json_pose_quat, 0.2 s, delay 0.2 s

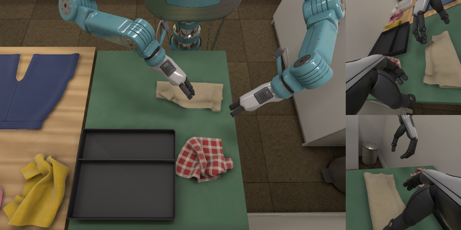R 425 -53 90, -19 22 -96, 78 62 -1, 96, tips 15 -10 124, 21 104 124, 4 105 126. L 517 142 98, -21 -5 -98, -50 86 6, 36, tips 15 -22 124, 21 -72 126, 4 -72 126. Base. Camera 795 -90 699, -38 1 -93, 2 100 1
{"right": {"position": [0.425, -0.053, 0.090], "rotation": [0.135, -0.430, -0.891, -0.060], "gripper": 0.096, "thumb": [0.015, -0.010, 0.124], "index": [0.021, 0.104, 0.124], "middle": [0.004, 0.105, 0.126]}, "left": {"position": [0.517, 0.142, 0.098], "rotation": [0.106, 0.261, -0.959, -0.003], "gripper": 0.036, "thumb": [0.015, -0.022, 0.124], "index": [0.021, -0.072, 0.126], "middle": [0.004, -0.072, 0.126]}, "base": [0.000, 0.000, 0.000]}

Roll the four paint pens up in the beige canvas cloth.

{"right": {"position": [0.413, -0.015, 0.083], "rotation": [0.031, -0.649, -0.760, -0.023], "thumb": [0.015, -0.012, 0.123], "index": [0.021, 0.105, 0.125], "middle": [0.004, 0.106, 0.125]}, "left": {"position": [0.551, 0.155, 0.097], "rotation": [0.007, 0.355, -0.935, -0.001], "thumb": [0.015, -0.021, 0.124]}}
